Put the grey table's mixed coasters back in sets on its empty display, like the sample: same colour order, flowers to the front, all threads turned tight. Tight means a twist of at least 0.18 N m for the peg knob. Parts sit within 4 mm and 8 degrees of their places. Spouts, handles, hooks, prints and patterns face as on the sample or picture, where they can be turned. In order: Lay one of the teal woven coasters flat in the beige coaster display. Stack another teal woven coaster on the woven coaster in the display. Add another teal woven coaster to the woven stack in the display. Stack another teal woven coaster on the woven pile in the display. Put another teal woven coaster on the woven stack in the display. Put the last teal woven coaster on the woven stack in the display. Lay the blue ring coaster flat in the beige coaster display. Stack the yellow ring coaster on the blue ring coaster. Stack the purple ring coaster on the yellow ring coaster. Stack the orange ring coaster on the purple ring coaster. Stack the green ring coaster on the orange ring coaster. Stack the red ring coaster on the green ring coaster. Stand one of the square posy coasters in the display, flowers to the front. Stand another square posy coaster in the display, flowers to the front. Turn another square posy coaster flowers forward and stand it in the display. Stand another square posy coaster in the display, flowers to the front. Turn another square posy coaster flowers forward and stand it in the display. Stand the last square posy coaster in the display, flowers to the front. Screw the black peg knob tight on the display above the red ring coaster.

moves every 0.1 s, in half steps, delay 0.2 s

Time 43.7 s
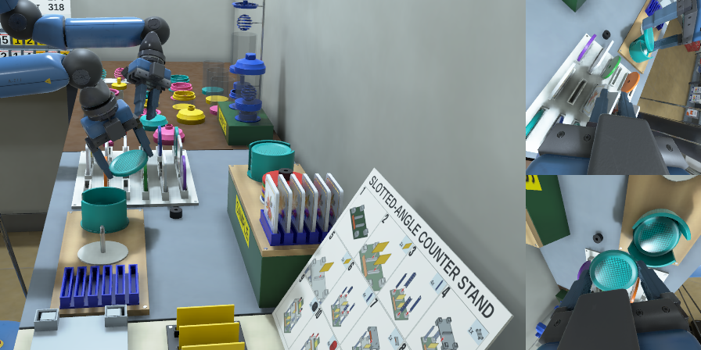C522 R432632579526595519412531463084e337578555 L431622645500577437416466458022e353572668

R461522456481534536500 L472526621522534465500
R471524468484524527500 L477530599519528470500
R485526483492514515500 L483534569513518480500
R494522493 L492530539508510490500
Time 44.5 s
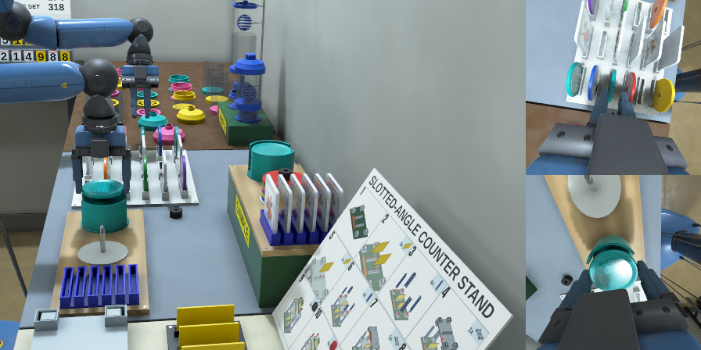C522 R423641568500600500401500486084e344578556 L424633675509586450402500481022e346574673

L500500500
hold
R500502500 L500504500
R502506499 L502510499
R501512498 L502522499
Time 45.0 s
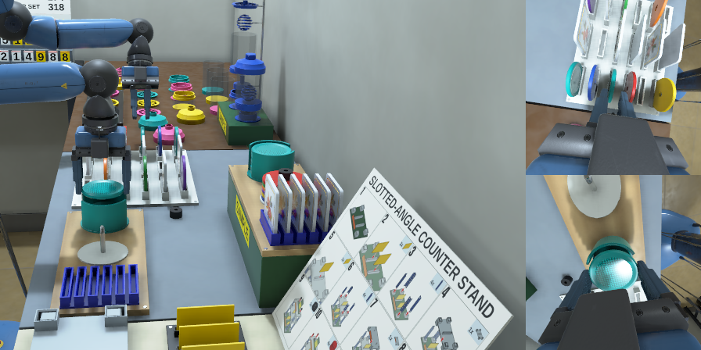C522 R423641568500600500401500486084e344578556 L424634675509586451402500481022e346574673

R501520498 L504536499
R500530500 L504542499
R500534500 L502540501
R500530500 L501532502
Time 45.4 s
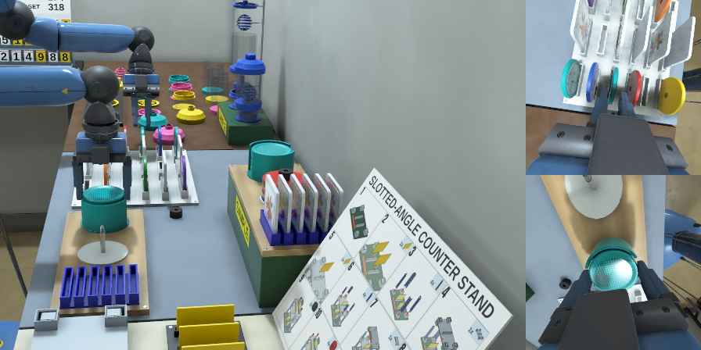C522 R423645568500600500401500486084e345578556 L425641675509586450402499481022e348573673

R500520500 L500518500
R500510500500500500510 L500508500502500499478
hold
hold
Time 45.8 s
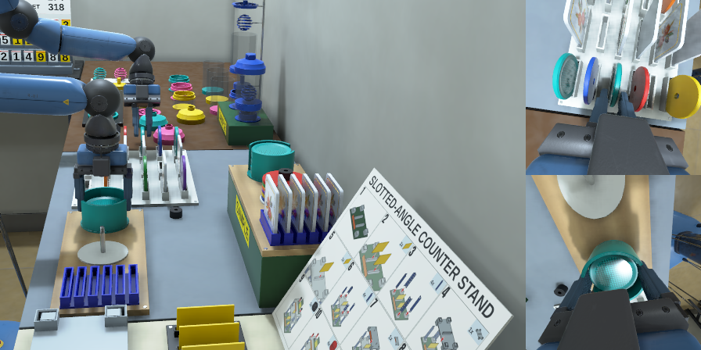C522 R423650568500600500401500486084e345578556 L425646675509587451402500481022e349573674

hold
hold
hold
R500492500 L500492500
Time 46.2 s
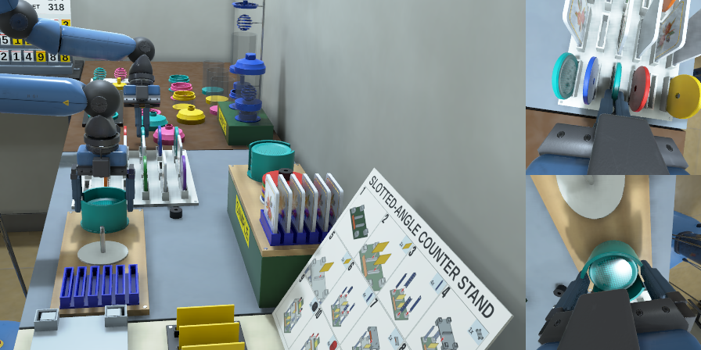C522 R423650568500600500401500486094e345578556 L425646675509587451402500481008e349573674

R498480501 L500478500
R501464502499498498500 L500452500
R503446503501496496500 L499420498
R507440511506490490500 L501406487496496501500
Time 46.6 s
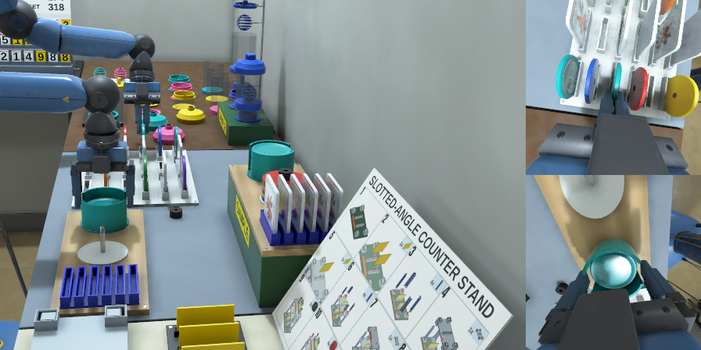C522 R424646568501600500401501486094e345578556 L425640675509587451402500481008e348573673

R513448519510482483500 L504410470494492508500
R520458528512478476500 L511436441490486517500
R523464533516474473500 L520468406484478527500
R525468533517472471500 L527490383480472532500
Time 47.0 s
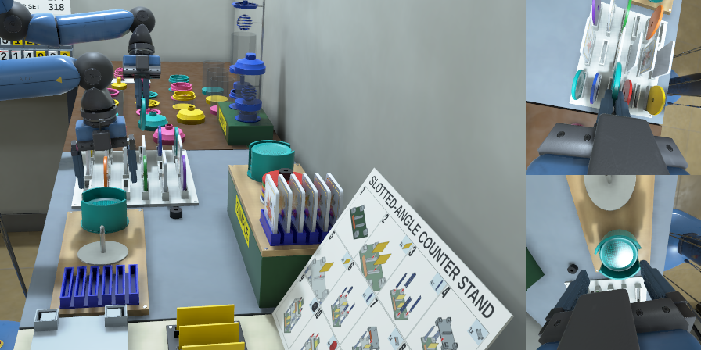C522 R426635572513599507404514475094e340578556 L427622669507586449403493475008e347574671

R525468533517472471500 L528500374478468535500
R524466535517472471500 L530502372478466535500
R521466534517472471500 L530502372478468535500
R521464534517472471500 L530502372478468535500
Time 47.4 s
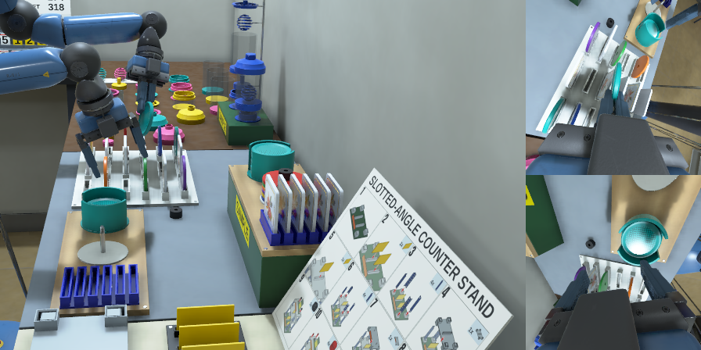C522 R432627580530592524417538458094e335578555 L433622642499578437417464457008e354572667

R519466534515472471500 L530502374478466535500
R520466536515472471500 L528500381480468532500
R521468534515474471500 L525498394483472527500
R520478530515480477500 L516494419487480520500
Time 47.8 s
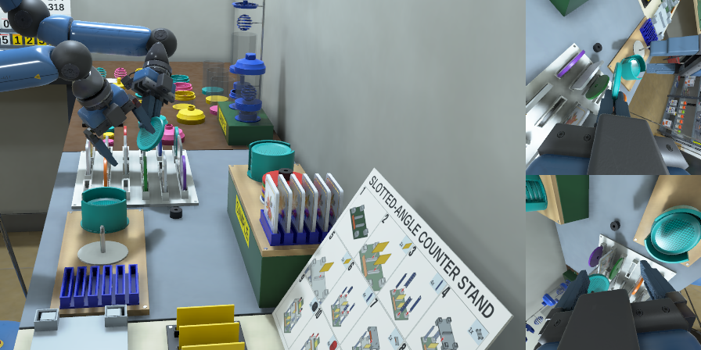C522 R436620588542580542439560448094e332577555 L439622614496566425441438448008e362568661

R517492526510486485500 L503490449492488510500
R514502521504492491500 L498488476497494505500
R508506514 L495492491
R505506509 L497494497
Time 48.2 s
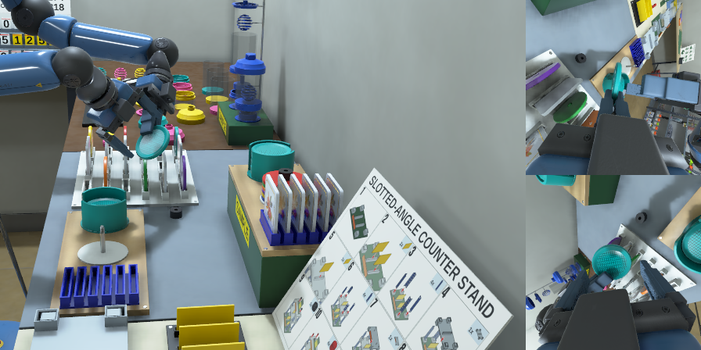C522 R440617593547571553453570447094e333578555 L440620602498562421454429446008e364567657

hold
hold
R499500498
hold
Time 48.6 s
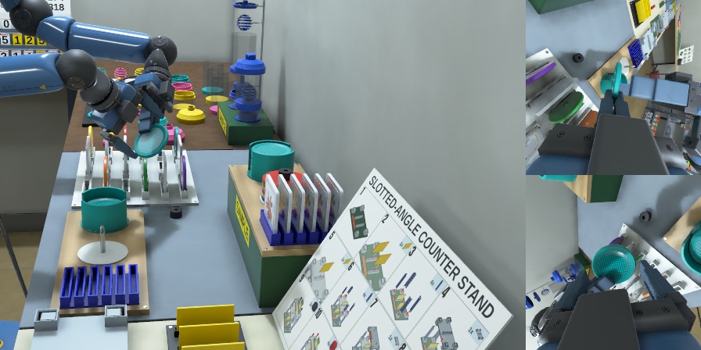C522 R441618594547571553453570447094e334578555 L440620601497561421454429446008e364567657

hold
R501504502
R503508505
R508512508502498499500
R511518511
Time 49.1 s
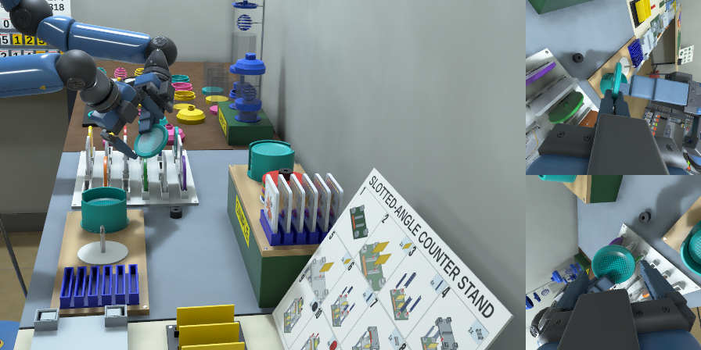C522 R441619594547571553453570447094e334578555 L440620601497561421454429446008e364567657

R511514511500500500500
R506510509500500500460
R501504504500500500460
R500500500500500500460
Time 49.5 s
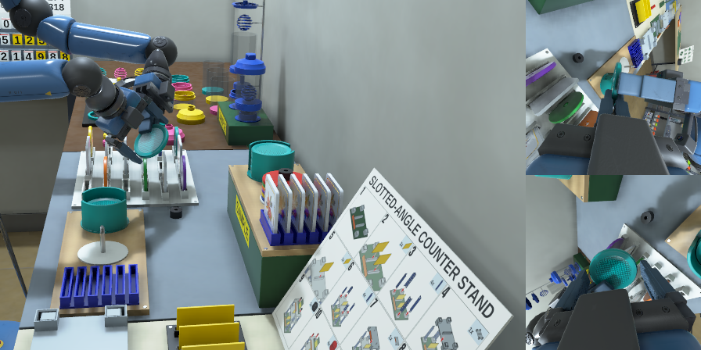C522 R444622597547571553454571447094e337578555 L440620601497561421454429446008e364567657

hold
R500500500500500500460
R500500500500500500490
R500500500500500500490 L500500500500500500514
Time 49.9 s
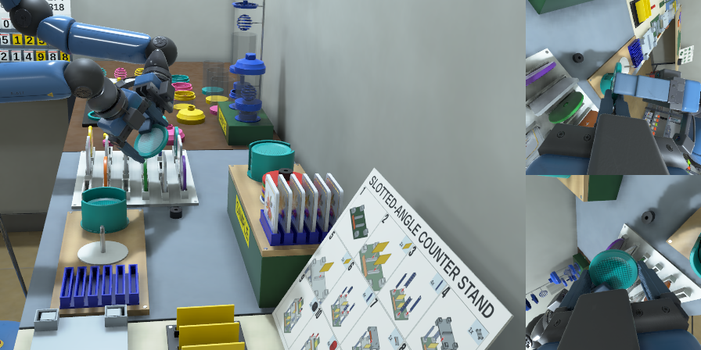C522 R444622597546570554454571447084e337578555 L440620601497561421454429446008e364567657

R500500500500500500490
hold
hold
hold
hold
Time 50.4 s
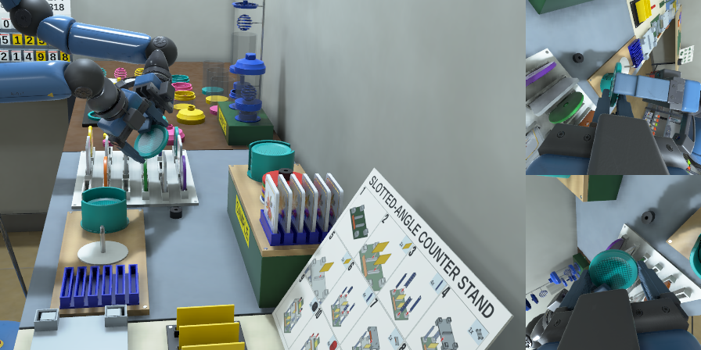C522 R444623597546570554454571447084e337578555 L440620601497561421454429446022e364567657

L499498502
R499502496 L500490515499502498500
R497506488499502502500 L501484535501504496500
R491514475494510510500 L502486568507510488500
R482520463490518517500 L504494598511518480500
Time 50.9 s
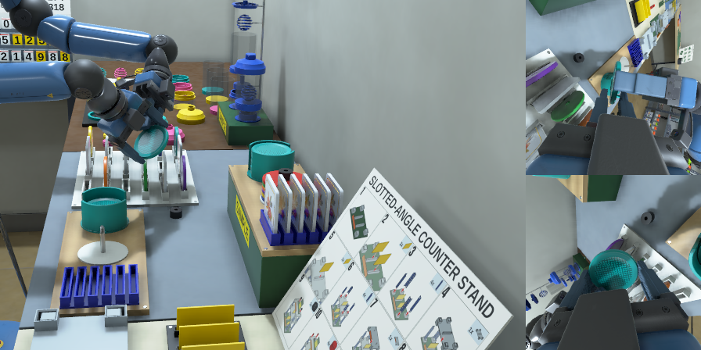C522 R444623596546571553453570447084e337578555 L440618605497562421452430447022e363568658

R471524454483528529500 L507506620516526473500
R463526448479536539500 L509518628520530466500
R458526445476540542500 L509526632521532463500
R456524443475542544500 L510526632523534463500
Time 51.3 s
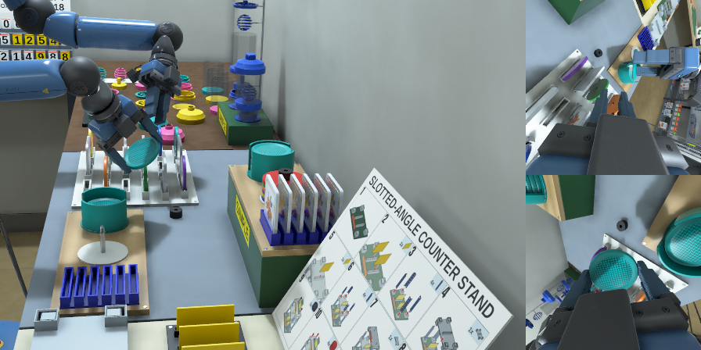C522 R438628586539585536430553452084e336578555 L442619629498571429431448450022e364567665

R456522443475542544500 L512524631524534465500
R454522446476540544500 L512524631524534465500
R458522453479536539500 L512526629522532465500
R465522462482530532500 L511526619520530466500
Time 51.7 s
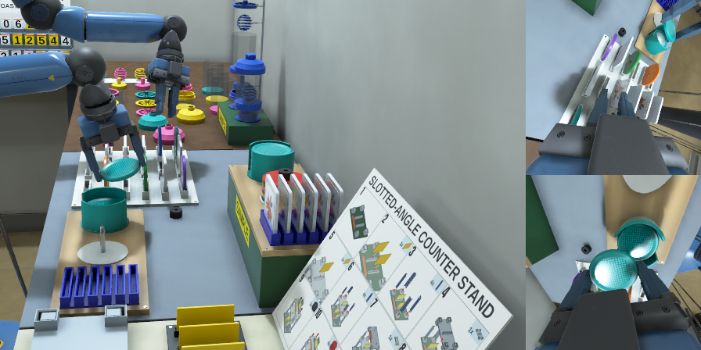C522 R428634574516598511406518471084e340578555 L444624658502581442409477465022e366565673

R479524477489518520500 L508530591516524473500
R491524490494508510500 L505532559512514484500
R497520495 L503526528506506492500
R499512498 L500518508
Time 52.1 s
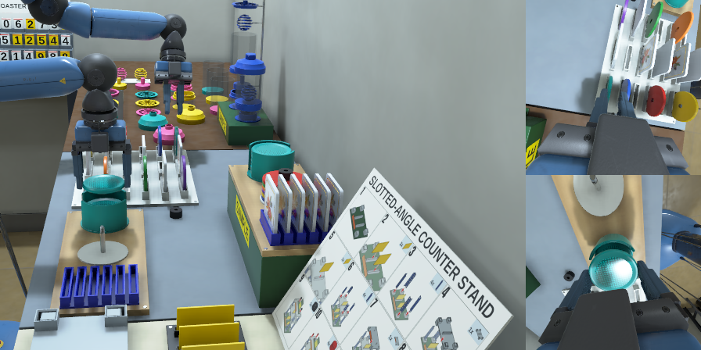C522 R423639568500600500401500486084e344578556 L446631679509586450402499480022e368563680

R500506500500500500500 L500508500502500499500
hold
hold
hold
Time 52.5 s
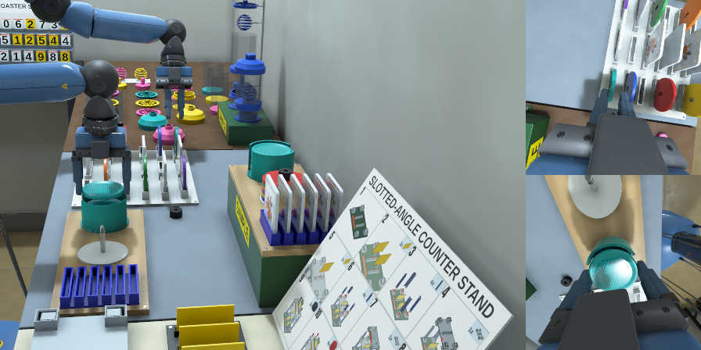C522 R423641568500600500401500486084e344578556 L446633680510587451402500481022e368563680

R500504500 L500512500
R500512500 L502528499
R500522500 L504544499
R500530500 L504554499
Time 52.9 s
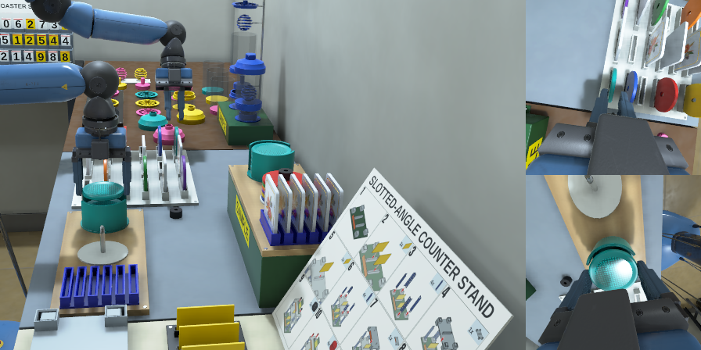C522 R423642568500600500401500486084e344578556 L446636680510587451402500481022e369562681

R502528499 L502544499
R500518500500500500510 L502524499500500500478
R498508501 L500510500
R498502501
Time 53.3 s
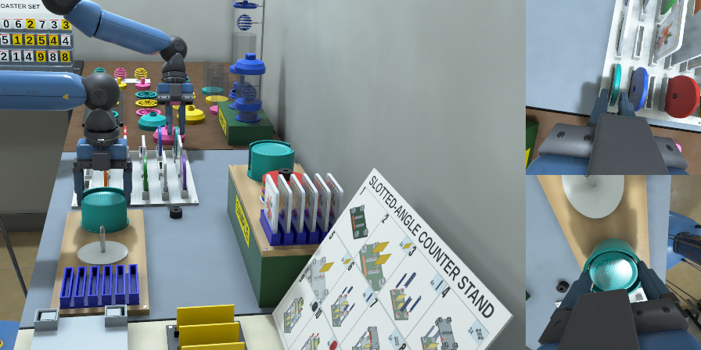C522 R423648568500600500401500486084e345578556 L447645679509586451402500481022e375557683

hold
hold
hold
R500498500 L500498500
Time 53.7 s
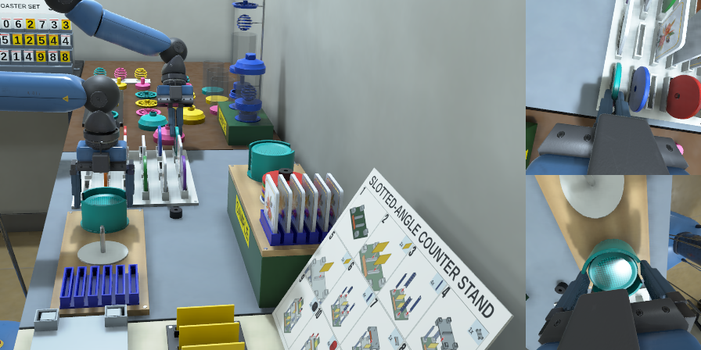C522 R423648568500600500401500486094e345578556 L447646679509587451402500481008e376557683

R500488500 L500486500
R500474500 L500468500
R501456504503496497500 L499438498
R506446509506492490500 L498414492498498501500
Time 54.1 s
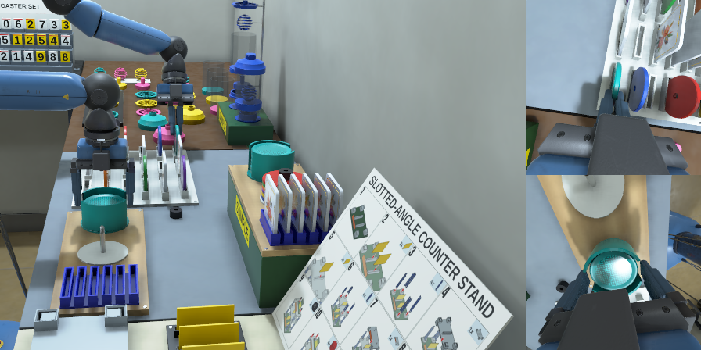C522 R423645568500600500401500486094e345578556 L447643679509587451402500481008e373559682

R513450517508486483500 L496416468496492507500
R519460526513478478500 L494434438490486517500
R523466531516474473500 L491464405484480525500
R525468533515472471500 L493486382481474530500
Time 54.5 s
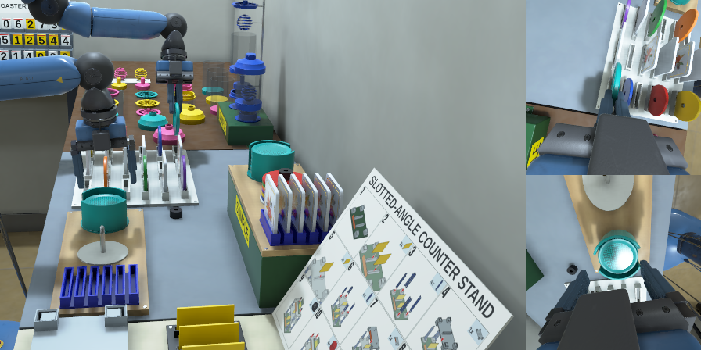C522 R426635572511599507404513475094e340578556 L446626673507586449403493475008e367564677

R523468533515472471500 L493496372480470532500
R523468531517474471500 L490496370480468534500
R521468532517474471500 L490496370480468534500
R521466534515472471500 L491494372478470533500
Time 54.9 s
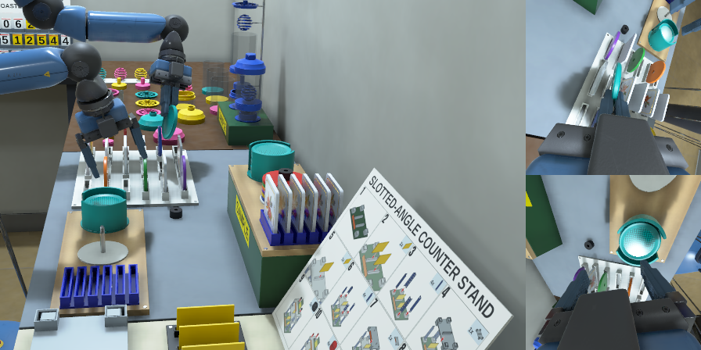C522 R431628579529593523416537459094e335578555 L444624646500578438416467458008e366566669

R519466534516472473500 L493494372478470533500
R519466534517474473500 L493496373480470532500
R521466534516474473500 L494494386483472529500
R520472530514476474500 L493492403484476525500
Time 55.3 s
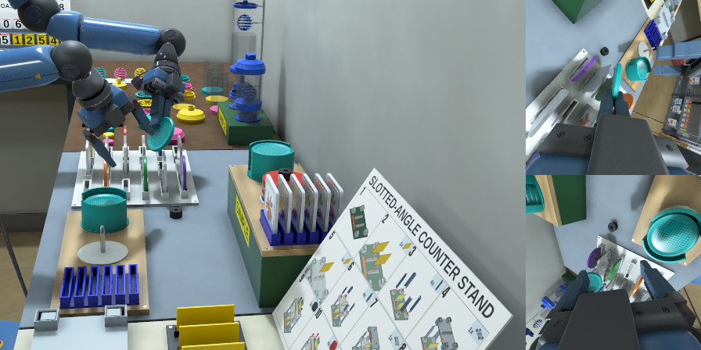C522 R436620587542581541436558449094e332577555 L442623617497568427438441448008e366566661

R518486528511484480500 L491488434490486515500
R514500523508490490500 L491486465495494505500
R511506518 L494488485
R507508511 L497494495498498501500
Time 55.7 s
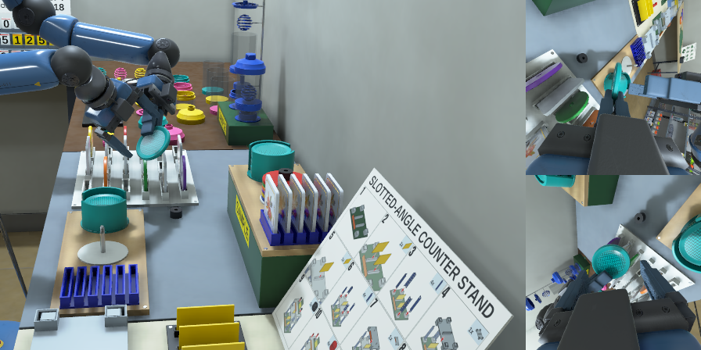C522 R440617593546571553453570447094e333578555 L440620602497562421453430447008e365567657

R502506506500500500500 L498496499
hold
hold
hold
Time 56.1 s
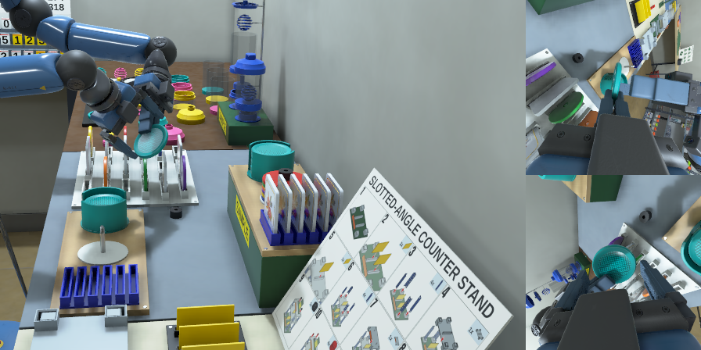C522 R441618594546571554453571447094e334578555 L440620601498561421453429447008e363568657

L500500500
hold
R502504501
R505508503
R510512508
R513516511
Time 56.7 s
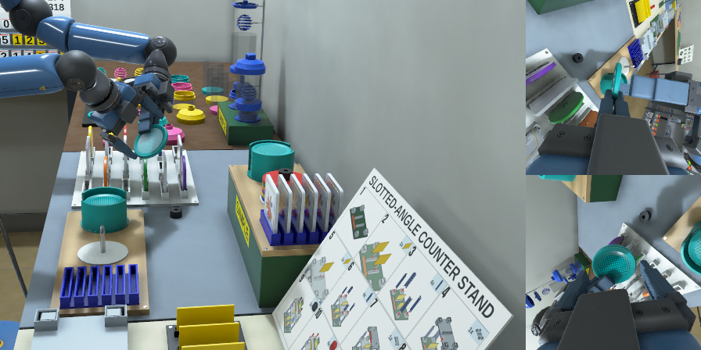C522 R441619594546571553453571447094e335578555 L440620601498561421453429447008e363568657

R511514510
R506510507500500500460
R501506504500500500460
R499502502500500500460
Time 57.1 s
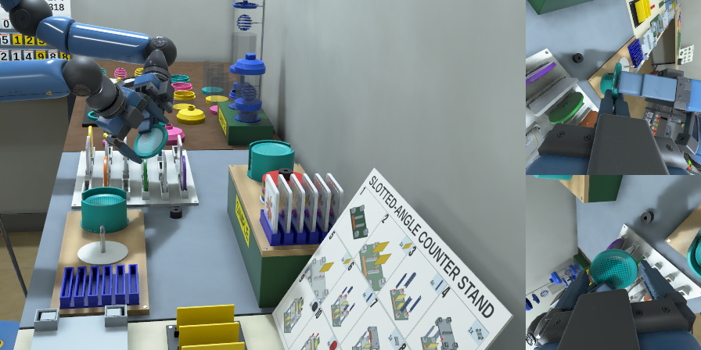C522 R444622596546571554453571447094e337578555 L440620601498561421453429447008e363568657

R498498501
R500498500500500500460
R500498500500500500490
R500498500500500500490 L500500500500500500514
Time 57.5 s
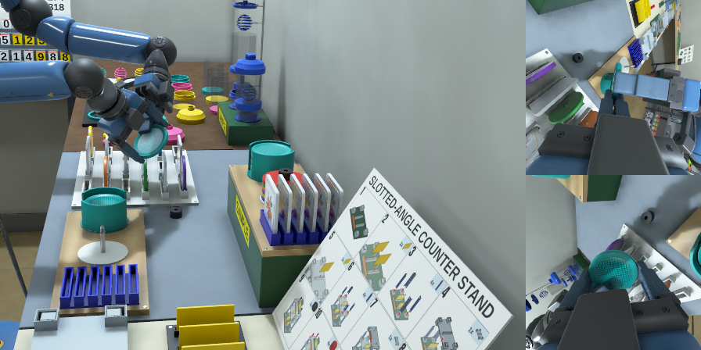C522 R444622597546571553453571447084e337578555 L440620601498561421453429447008e364567657

R500498500500500500490
hold
hold
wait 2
R499500498 L501498502
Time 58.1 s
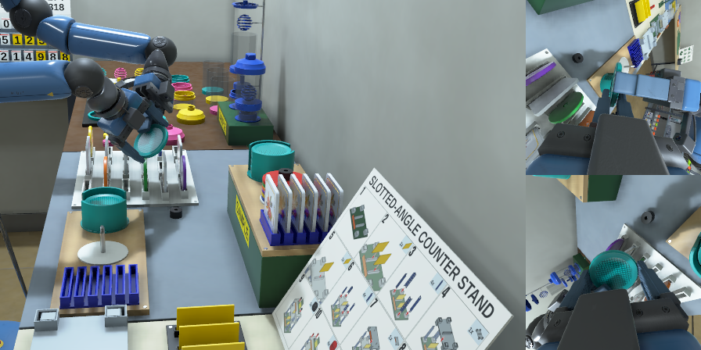C522 R444622597546571553453571447084e337578555 L440620601498561421453429447022e364567657

R498504494 L500490515
R497508488499502502500 L499484533501504498500
R492514477494508510500 L497486567508510490500
R482520465490518517500 L495492597511518480500
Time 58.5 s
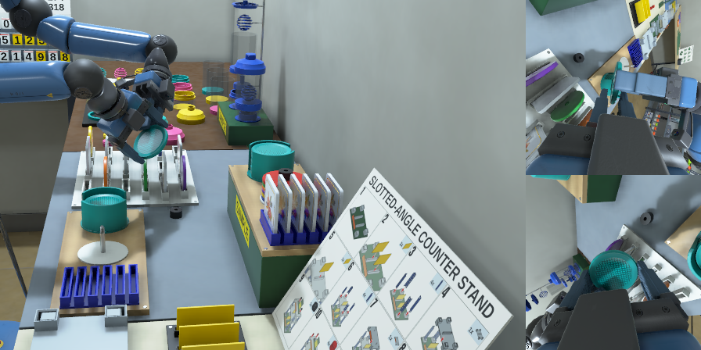C522 R444623595546571553453570447084e337578555 L440618605497562421452430447022e363568658

R471524454483528527500 L490506617515526471500
R461526448479536539500 L490518625520532466500
R458524445476540544500 L489524629521534463500
R458524445475542544500 L489526629523534463500
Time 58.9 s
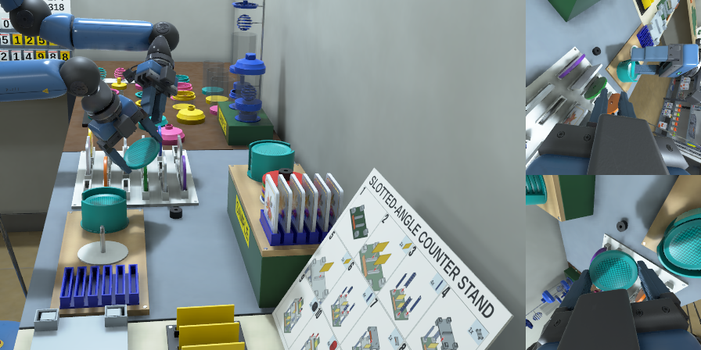C522 R438628586539585536430553452084e335578555 L438619629497571429431448451022e361569665

R456522445475542544500 L491526629524534465500
R454522446476540544500 L493524628523534463500
R460522453479536539500 L492524626521532463500
R465524462482530532500 L492528616520530468500
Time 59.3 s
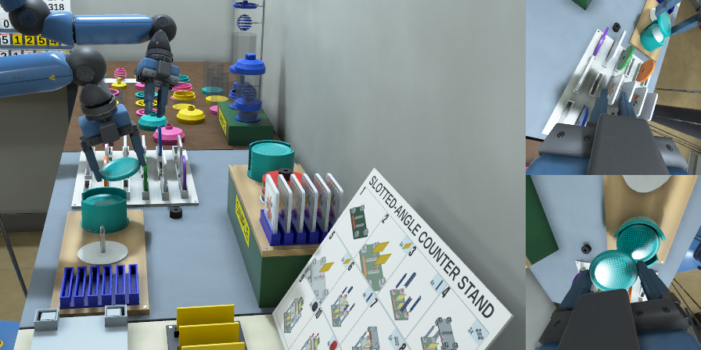C522 R428633574516598511406518472084e340578556 L437624657502581442409478465022e358570671

R477524477489518520500 L494530586516524475500
R489524489494508510500 L497532557510516485500
R497518495 L499526527506506492500
R500512500 L500518508503502497500
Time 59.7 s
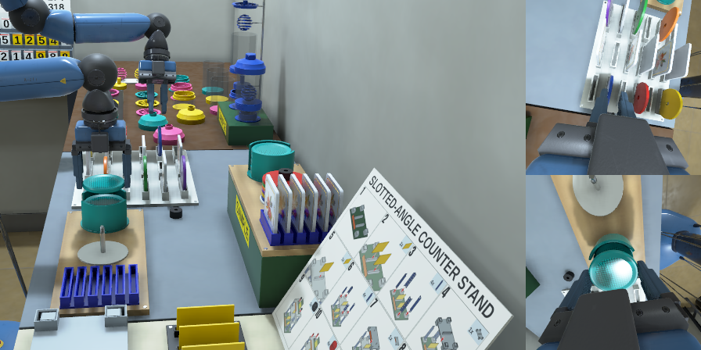C522 R423639568500600500401500486084e344578556 L435631677509586450402499481022e357570676

hold
R500502500
hold
hold
